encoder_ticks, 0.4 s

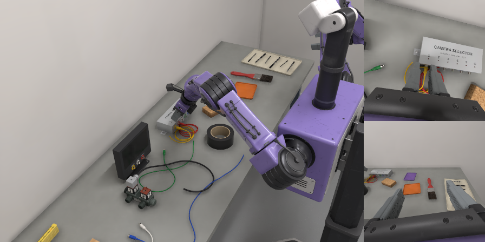R joints 154 27 -93 110 139 -134 82, 261 -625 280, 95 15 -28, 19 -97 13, 94. L joints 124 -10 37 75 103 46 63, 629 -28 101, 50 -1 -87, 6 -100 4, 22. Torso joints 716. Base. Camera -144 1019 1086, 46 -64 -61, -83 -55 -4
3795,2354,991,3296,3634,522,2983,94,3457,1934,2463,2904,3222,2575,2770,22,716,0,0,2048

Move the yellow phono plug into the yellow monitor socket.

3796,2354,991,3297,3633,521,2983,94,3429,1907,2479,2877,3244,2638,2725,22,716,0,0,2048
